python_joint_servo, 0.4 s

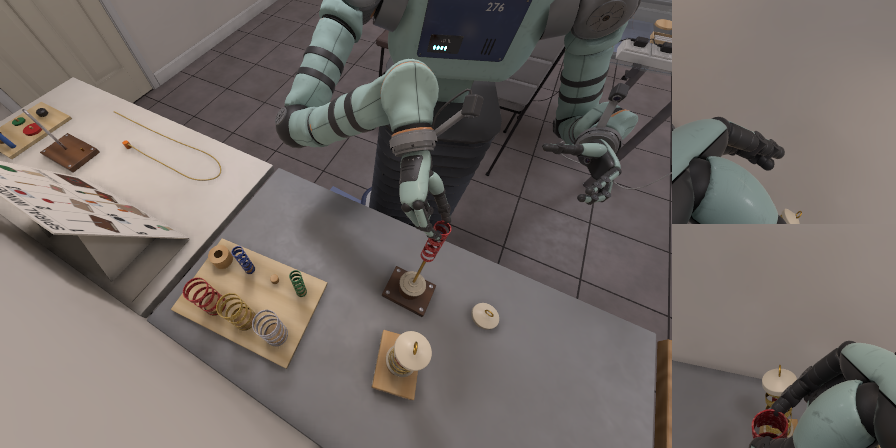R joints 54 29 -28 116 59 -109 132, 534 -42 291, 30 61 -73, 90 -43 1, 11, tips 13 23 104, 13 56 105, 5 37 55. L joints 1 24 -4 141 46 -38 100, 413 152 310, 39 -91 14, -92 -39 -1, 81, tips 13 10 103, 18 -89 104, 3 -89 105. Torso joints 270. Camera 784 -149 681, -51 -11 -85, -16 99 -3
right.servo_j([0.937, 0.514, -0.497, 2.031, 1.034, -1.907, 2.297])
right.gripper.move(0.011)
right.move_thumb(0.013, 0.023, 0.104)
right.move_index(0.013, 0.056, 0.105)
right.move_middle(0.005, 0.037, 0.055)
left.servo_j([0.011, 0.417, -0.065, 2.455, 0.796, -0.670, 1.752])
left.gripper.move(0.081)
left.move_thumb(0.013, 0.010, 0.103)
left.move_index(0.018, -0.089, 0.104)
left.move_middle(0.003, -0.089, 0.105)
torso.move(0.270)

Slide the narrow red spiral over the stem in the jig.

right.servo_j([0.860, 0.517, -0.539, 2.022, 0.922, -1.791, 2.248])
right.gripper.move(0.000)
right.move_thumb(0.013, 0.029, 0.103)
right.move_index(0.014, 0.048, 0.103)
right.move_middle(0.005, 0.038, 0.054)
